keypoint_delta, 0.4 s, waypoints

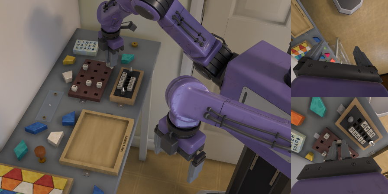R -86 888 1060, 0 100 1, 65 1 -76, 15. L 104 694 479, 0 100 0, 68 0 -73, 94. Camera 973, 4 71 70, 100 -5 0

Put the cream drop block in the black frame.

R535500491530500490472499505 L500500500500500500500500500
